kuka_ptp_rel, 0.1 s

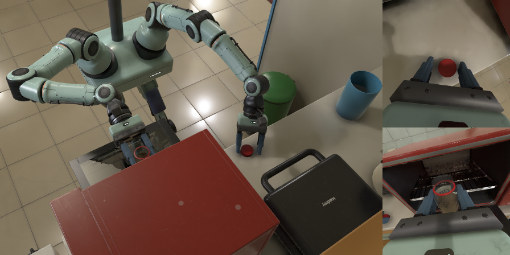R joints 57 54 99 106 40 -53 70, 556 -226 175, 97 0 -24, 0 -100 0, 50. L joints -17 50 -33 48 34 52 127, 619 133 19, 45 -32 -83, -58 -82 0, 62. Torso joints 260. Camera 1064 -420 1072, -48 33 -81, 53 85 3

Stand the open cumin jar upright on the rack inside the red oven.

R: PTP_REL {A1 -0.80, A2 0.11, A3 -0.57, A4 -1.24, A5 0.06, A6 0.50, A7 -0.45}
R: GRIP(39.7)
L: PTP_REL {A1 -0.42, A2 -1.11, A3 -0.17, A4 1.10, A5 -0.23, A6 0.08, A7 -0.17}
